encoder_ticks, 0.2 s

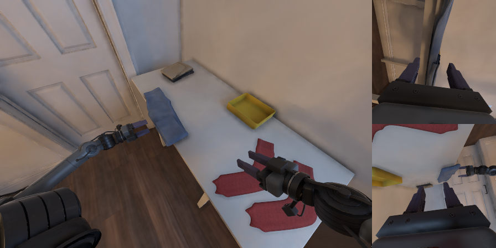R joints 87 49 -78 121 -44 3 92, 476 -4 173, 24 78 -57, -95 30 0, 46. L joints -50 39 38 110 -18 26 -45, 398 503 3, 95 -30 -9, 8 -2 100, 69. Torso joints 283. Base. Head 40 52. Camera 217 48 579, 47 40 -79, 64 -77 0
3040,2607,1158,3423,1547,2083,3094,46,1485,2491,2480,3302,1846,2344,1539,69,283,0,0,2048,2504,2640

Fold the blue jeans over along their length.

3039,2608,1158,3423,1547,2083,3093,46,1503,2473,2486,3301,1817,2341,1648,69,283,0,0,2048,2502,2640
